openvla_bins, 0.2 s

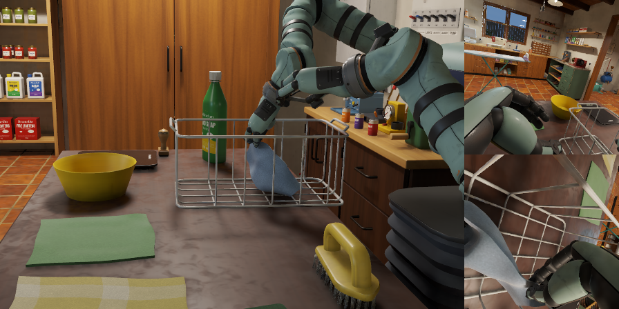R 54 -29 1190, -13 53 84, -68 57 -47, 0, tips 12 31 105, 18 42 105, 3 39 106. L 110 -94 869, -22 30 93, 98 6 21, 28, tips 13 -19 105, 18 -59 105, 3 -60 105. Camera 370, 2 -97 -24

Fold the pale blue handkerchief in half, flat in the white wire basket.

116 142 129 126 126 104 0 128 128 128 128 128 128 128 128 128 128 128 128 128 128 128 89 128 128 128 128 128 128 128 128 128
